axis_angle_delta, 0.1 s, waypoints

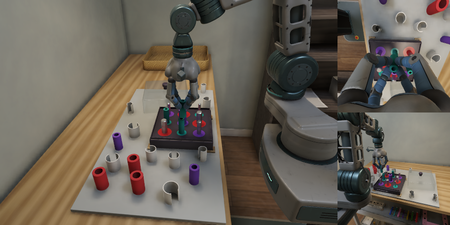R 419 -120 185, 0 1 -100, 73 -68 0, 16, tips 0 -17 157, 17 0 157, 0 18 157, -18 0 157. Base. Camera 370 536 552, 12 -84 -52, -99 -12 -4

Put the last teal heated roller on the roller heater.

position: -2.1 -5.2 0.2; rotation: -0.19 -0.05 0.98 3.0; gripper: 0.2; thumb: 0.0 0.8 -0.3; index: -1.2 0.0 -0.7; middle: 0.0 -1.2 -0.6; ring: 1.2 0.0 -0.6
base: 0.0 0.0 0.0
